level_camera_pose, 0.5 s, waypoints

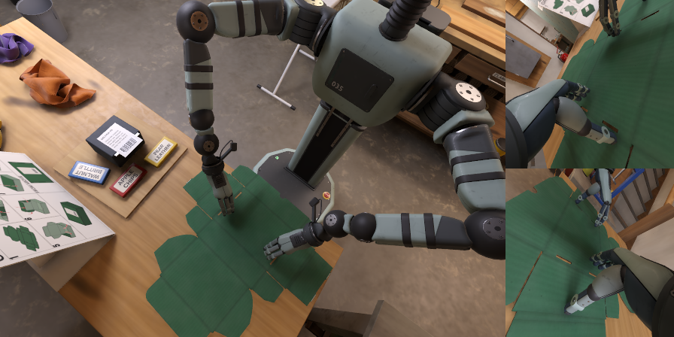R -3 788 283, 4 99 -10, 42 -11 -90, 81, tips 11 -11 103, 18 89 104, 3 90 105, -11 90 102. L 174 788 138, -10 99 -4, 94 11 33, 81, tips 14 10 103, 18 -89 104, 3 -90 105, -11 -90 102. Base. Camera 805, 10 89 44, 99 -11 0
R499697321504599490542489410081t500500500i500500500m500500500r500500500 L543697285490599496594511533081t500500500i500500500m500500500r500500500 B500500500

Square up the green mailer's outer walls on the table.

R494698324505599490551488415081t498498499 L542698292489599494590512541081t504499501
